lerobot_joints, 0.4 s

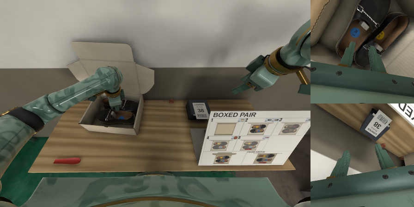R joints 140 73 -124 130 113 -91 37, 426 -323 1103, 38 -1 -93, -66 70 -28, 56. L joints 61 37 -64 108 107 -138 43, 457 207 924, 9 19 -98, 93 33 15, 32. Torso joints 348. Base. Head 0 53. Camera 136 0 1376, 60 0 -80, 0 -100 0
{"right_j1.pos": 140.4, "right_j2.pos": 73.5, "right_j3.pos": -124.1, "right_j4.pos": 130.4, "right_j5.pos": 112.8, "right_j6.pos": -91.5, "right_j7.pos": 37.1, "right_grip.pos": 51, "left_j1.pos": 60.8, "left_j2.pos": 36.9, "left_j3.pos": -63.5, "left_j4.pos": 108.5, "left_j5.pos": 107.1, "left_j6.pos": -138.5, "left_j7.pos": 42.7, "left_grip.pos": 29, "t1.pos": 348.0, "forward.pos": 0.0, "left.pos": 0.0, "turn_left.pos": 0.0, "pan.pos": 0.0, "tilt.pos": 53.4}

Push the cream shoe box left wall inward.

{"right_j1.pos": 136.7, "right_j2.pos": 70.0, "right_j3.pos": -124.2, "right_j4.pos": 126.4, "right_j5.pos": 108.2, "right_j6.pos": -84.7, "right_j7.pos": 54.1, "right_grip.pos": 51, "left_j1.pos": 55.0, "left_j2.pos": 42.7, "left_j3.pos": -56.1, "left_j4.pos": 111.3, "left_j5.pos": 93.9, "left_j6.pos": -123.6, "left_j7.pos": 58.6, "left_grip.pos": 29, "t1.pos": 348.0, "forward.pos": 0.0, "left.pos": 0.0, "turn_left.pos": 0.0, "pan.pos": 0.0, "tilt.pos": 53.4}
